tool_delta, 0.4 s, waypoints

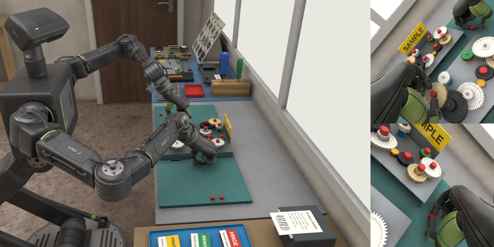R 79 706 950, -1 100 0, 96 1 27, 2, tips 18 34 106, 18 57 108, 7 45 62, -10 43 56, -22 42 51. L -17 647 1158, -1 100 0, -97 -1 24, 10, tips 18 -29 107, 18 -64 108, 7 -44 70, -10 -40 61, -22 -40 55. Base. Camera 715, 1 49 87, 100 -2 0

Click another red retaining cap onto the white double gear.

R511490475500500500498t500505498i501494497m500500500r500500500l500500500 L497501493500500500499t500499500i500501500m500500504r500500503l501500503 B500500500
